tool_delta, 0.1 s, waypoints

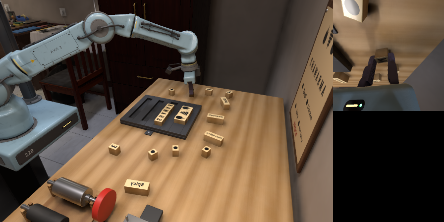R 105 420 846, 14 99 -2, 12 0 99, 27. Base. Camera 449, -1 54 84, 100 1 0

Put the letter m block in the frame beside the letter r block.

R499500494500500499492 B501500500
